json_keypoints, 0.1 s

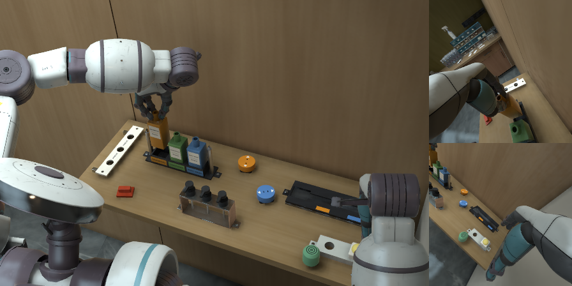R 358 -645 281, 1 0 -100, 100 0 1, 119, tips 21 -14 152, 30 130 154, 6 130 155. L 753 -26 201, 4 4 -100, -15 -99 -4, 10, tips 21 -42 153, 33 -72 155, 9 -73 154. Camera -487 -535 1301, 70 19 -68, 20 -98 -7
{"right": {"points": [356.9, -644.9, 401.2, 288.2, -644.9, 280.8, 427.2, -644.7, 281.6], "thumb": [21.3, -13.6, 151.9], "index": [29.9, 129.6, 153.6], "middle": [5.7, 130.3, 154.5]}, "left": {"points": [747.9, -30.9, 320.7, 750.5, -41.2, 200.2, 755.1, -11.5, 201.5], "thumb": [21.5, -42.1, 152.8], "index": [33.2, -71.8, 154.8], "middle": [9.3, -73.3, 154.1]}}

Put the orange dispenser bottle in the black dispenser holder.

{"right": {"points": [356.6, -644.8, 401.3, 287.9, -644.7, 280.9, 426.9, -644.6, 281.8], "thumb": [21.2, -13.5, 151.9], "index": [30.0, 129.5, 153.6]}, "left": {"points": [748.0, -30.8, 295.7, 751.3, -36.2, 175.4, 754.3, -16.5, 176.3], "thumb": [22.5, -55.7, 148.8], "index": [31.9, -65.3, 152.5], "middle": [8.9, -66.8, 151.6]}}
